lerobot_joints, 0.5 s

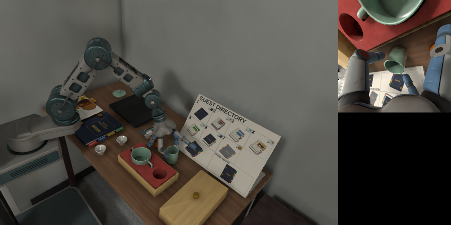R joints 16 15 30 111 16 18 -59, 562 -359 855, 15 -40 -91, 94 34 0, 73, tips 0 -46 158, 124 0 138, 0 46 158, -124 0 138. Torso joints 568. Base. Camera -27 -922 1651, 57 58 -59, 75 -66 7
{"j1.pos": 16.1, "j2.pos": 15.3, "j3.pos": 29.8, "j4.pos": 111.0, "j5.pos": 16.0, "j6.pos": 18.4, "j7.pos": -59.3, "grip.pos": 46, "thumb_x.pos": 0.0, "thumb_y.pos": -46.2, "thumb_z.pos": 157.5, "index_x.pos": 124.3, "index_y.pos": 0.0, "index_z.pos": 137.8, "middle_x.pos": 0.0, "middle_y.pos": 46.2, "middle_z.pos": 157.6, "ring_x.pos": -123.8, "ring_y.pos": 0.0, "ring_z.pos": 138.4, "t1.pos": 568.3, "forward.pos": 0.0, "left.pos": 0.0, "turn_left.pos": 0.0}

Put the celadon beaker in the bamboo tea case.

{"j1.pos": 16.4, "j2.pos": 15.2, "j3.pos": 31.3, "j4.pos": 110.6, "j5.pos": 15.8, "j6.pos": 17.0, "j7.pos": -59.3, "grip.pos": 46, "thumb_x.pos": 0.0, "thumb_y.pos": -46.4, "thumb_z.pos": 157.6, "index_x.pos": 123.5, "index_y.pos": 0.0, "index_z.pos": 138.1, "middle_x.pos": 0.0, "middle_y.pos": 46.3, "middle_z.pos": 157.8, "ring_x.pos": -123.2, "ring_y.pos": 0.0, "ring_z.pos": 137.9, "t1.pos": 568.4, "forward.pos": 0.2, "left.pos": 0.0, "turn_left.pos": 0.0}
